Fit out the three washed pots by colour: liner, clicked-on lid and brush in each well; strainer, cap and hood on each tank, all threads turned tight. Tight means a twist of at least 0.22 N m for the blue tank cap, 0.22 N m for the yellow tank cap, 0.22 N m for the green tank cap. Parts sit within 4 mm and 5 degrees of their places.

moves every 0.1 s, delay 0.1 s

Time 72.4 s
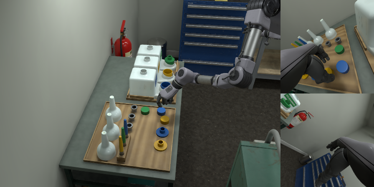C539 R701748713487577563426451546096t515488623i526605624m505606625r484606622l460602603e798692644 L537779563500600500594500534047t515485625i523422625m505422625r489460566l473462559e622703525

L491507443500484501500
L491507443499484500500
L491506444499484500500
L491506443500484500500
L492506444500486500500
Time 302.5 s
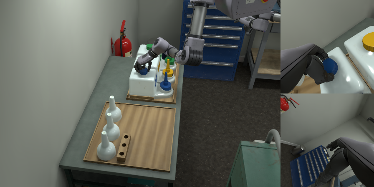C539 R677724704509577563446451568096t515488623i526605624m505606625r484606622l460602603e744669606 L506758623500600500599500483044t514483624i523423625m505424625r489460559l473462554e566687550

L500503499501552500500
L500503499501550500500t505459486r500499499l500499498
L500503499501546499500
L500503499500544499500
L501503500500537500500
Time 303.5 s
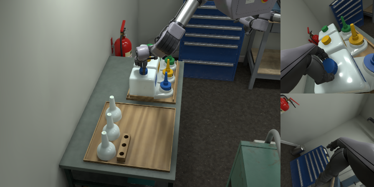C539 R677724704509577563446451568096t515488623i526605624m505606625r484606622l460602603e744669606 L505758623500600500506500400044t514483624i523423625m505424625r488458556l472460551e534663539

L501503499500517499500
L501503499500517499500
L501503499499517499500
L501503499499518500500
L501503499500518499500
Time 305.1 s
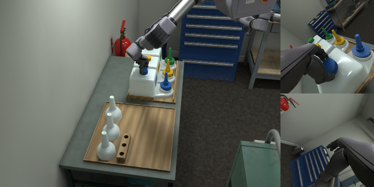C539 R677724704510577563446451568096t515488623i526605624m505606625r484606622l460602603e744669606 L505758623499600500459500409044t516483624i523423625m505424625r488457555l472459551e522658547

L501501499499508499500
L501501499499506499500t500460486m500519494
L501500500500499500500
hold
hold
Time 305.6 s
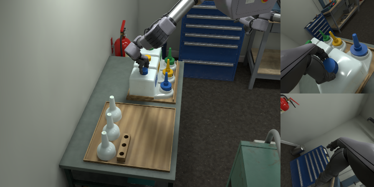C539 R677724704510577563446451568096t515488623i526605624m505606625r484606622l460602603e744669606 L505758623500600500453500412044t518483624i523423625m505425625r488457555l472459551e521658548

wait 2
Lt498470492i499516497m500514496
Lt499491499i500505500m500504499
Lt500501500i500499500m500499500
hold
Li500499500m500499500
Lt500500499
Lt500502500i500497500m500497500
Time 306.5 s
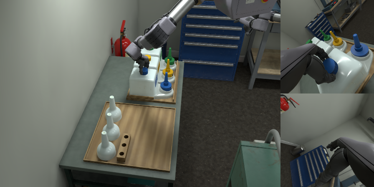C539 R677724704510577563446451568096t515488623i526605624m505606625r484606622l460602603e744669606 L505758623500600500453500411049t517486624i523421626m505422626r488457555l472459551e521658548

Lt499507500i501493500m500493500r500501503l500501503
Lt498509500i501491500m500490500r500501505l500501504
Lt498505500i500495500m500494500r500501505l500501504
Lt499501500i500499500m500498500r500501505l500501504
Li500502500m500501500r500501505l500501504
Lt500499500r500501504l500501503
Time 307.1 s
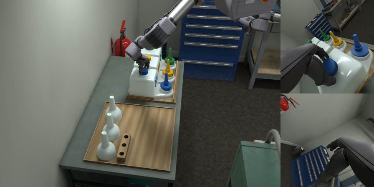C539 R677724704510577563446451568096t515488623i526605624m505606625r484606622l460602603e744669606 L506758623500600500453500412065t515493624i524413626m505414626r488458561l473461556e521658548

Lr500501503l500501502
hold
hold
L499491500
L499482500500499500500
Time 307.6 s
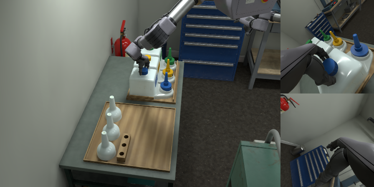C539 R677724704510577563446451568096t515488623i526605624m505606625r484606622l460602603e744669606 L506758623500600500453500412063t515492624i524414626m505414626r489460566l473462559e521658548

L499481499500493500500
L501487499500487500500
L502492499500484500500
L500494500500482500500
L500496500501481500500
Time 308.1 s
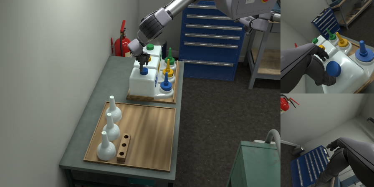C539 R677724704509577563446451568096t515488623i526605624m505606625r484606622l460602603e744669606 L505751623499600500470500405063t515492624i524414626m505414626r489460566l473462559e515646546

L501496500501481500500
L501496501500481500500
L500496501500481500500
L500496500500480500500
L500496499501480500500
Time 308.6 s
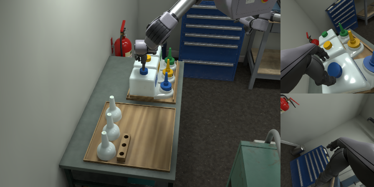C539 R677724704510577563446451568096t515488623i526605624m505606625r484606622l460602603e744669606 L505748623500600500503500400063t515492624i524414626m505414626r489460566l473462559e522649539

L500496500501480500500
L500496501501481501500
L500496501500481501500
L500496500500482500500
L500495500500483500500
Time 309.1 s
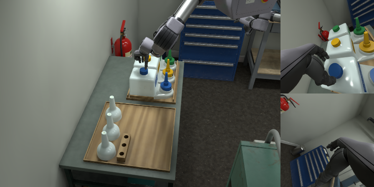C539 R677724704510577563446451568096t515488623i526605624m505606625r484606622l460602603e744669606 L505746623499600500537500407063t515492624i524414626m505414626r489460566l473462559e531654534

L499495500500485500500
L500496501500491500500
hold
L500500500
hold
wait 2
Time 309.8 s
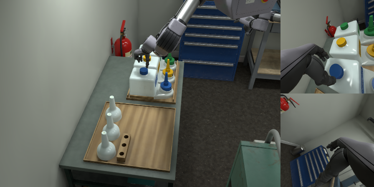C539 R677724704510577563446451568096t515488623i526605624m505606625r484606622l460602603e744669606 L505745623499600500552500415063t515492624i524414626m505414626r489460566l473462559e534656533

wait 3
B500502504
B499510517
B498520534
L498500499 B497530552
B496537563
B495540570
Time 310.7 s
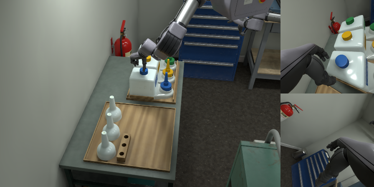C539 R662724704504577564440451563096t515488623i526605624m505606625r484606622l460602603e737669612 L498745609499600500559500419063t515492624i524414626m505414626r489460566l473462559e534656522

B494540568
B495537563
B496530553
B498521537
B499510519
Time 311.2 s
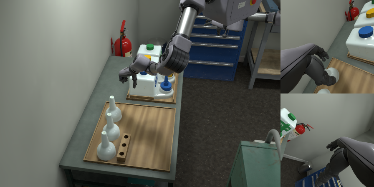C539 R622725697490577563427451548096t515488623i526605624m505606625r484606622l460602603e716669624 L484745568499600500576500435063t515492624i524414626m505414626r489460566l473462559e539656491

hold
hold
hold
hold
hold
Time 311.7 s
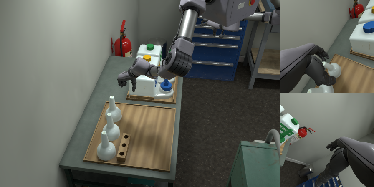C539 R618724696488577563426451546096t515488623i526605624m505606625r484606622l460602603e714669626 L483745562499600500578500437063t515492624i524414626m505414626r489460566l473462559e541656487

L494503492500498500500t500498500m500501500
L488507482500496500500t500495500i500503500m500505500
L482511471500490500500t500494500i499507500
L479513466500484500500i499510500m500505500
L477514463500481500500t500495500i500504500m500505500
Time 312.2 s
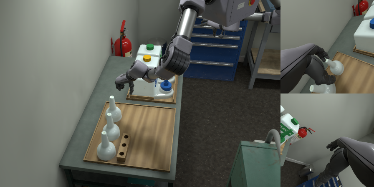C539 R617724696488577563426451546096t515488623i526605624m505606625r484606622l460602603e714669626 L479747556500600500582500443056t515488624i524417626m505418626r489460566l473462559e538653486

L477513462500480500500i500504500m500505500
L478511461500479500500t499496500
L479509461500480500500t500497500i500504499m500502499
L481507458500479500500t500489499i499506499m500506499r500500498l500500498
L483504457499479500500t500499500i500499500m500501500r500500501l500500501
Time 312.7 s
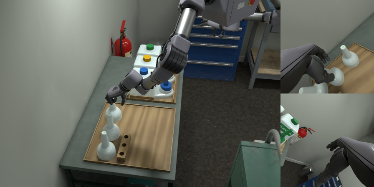C539 R617724696488577563426451546096t515488623i526605624m505606625r484606622l460602603e714669626 L468753536500600500597500474043t515483624i523425625m505424625r489460566l473462559e535652487

L485502456499479501500i500498500m500499500r500500501l500500501
L486501458500480501500r500500501
L487501456500480500500i500499500
L487500456500480500500
L488500456499481500500
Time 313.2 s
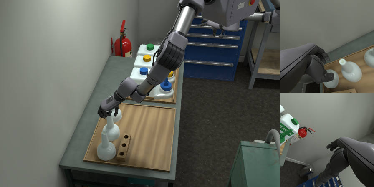C539 R617724696488577563426451546096t515488623i526605624m505606625r484606622l460602603e714669626 L460755514500600500599500511041t515481624i523425625m505425625r489460566l473462560e532647486

L489500456499482500500
L490500463499488500500
L493500473500494500500
L496500485
hold
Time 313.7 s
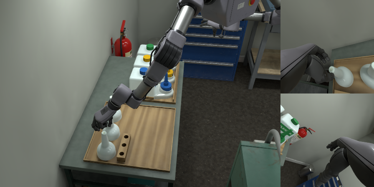C539 R617724696488577563426451546096t515488623i526605624m505606625r484606622l460602603e714669626 L455755494500600500594500535042t515481624i523425625m505425625r489460566l473462560e530646486

hold
L500500500
L500502500t500498500i500501500m500501500
L500509500t500497500
L500519500t501489498i500505499m500504499r500500498l500500498
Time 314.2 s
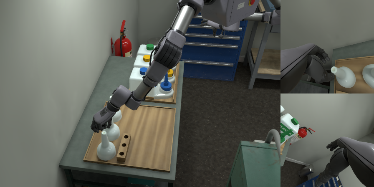C539 R617724696488577563426451546096t515488623i526605624m505606625r484606622l460602603e714669626 L454755493500600500594500535041t515481624i523425625m505425625r489460566l473462560e530646486

L500528500t500499500i500502500m500502500r500501500l500501500
L500532501t500494499i500503500m500503500r500500499l500500499
L500528501t499505501i500499501m500500501r500500501l500500501
L500520501t500504501
L500511499i500499500
